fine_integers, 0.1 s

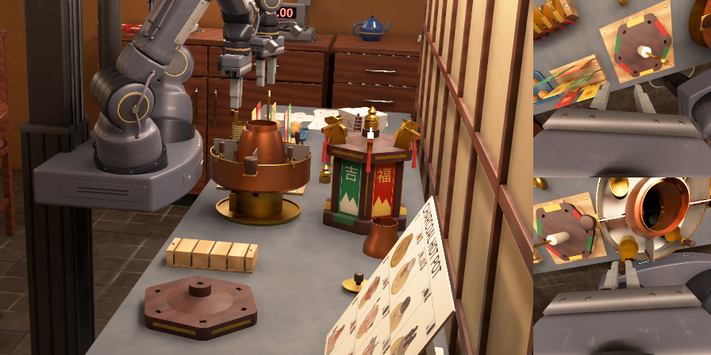R 247 124 252, 0 0 -100, -10 -99 0, 12. L 284 410 261, 0 0 -100, -41 -91 0, 44. Base. Camera 560 -1842 651, -11 95 -28, 99 13 4
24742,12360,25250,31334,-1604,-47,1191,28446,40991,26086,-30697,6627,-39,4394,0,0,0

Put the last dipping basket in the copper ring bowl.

24714,12352,23376,31391,-1601,19,777,28456,40993,26086,-30687,6625,-39,4394,-3,-10,0
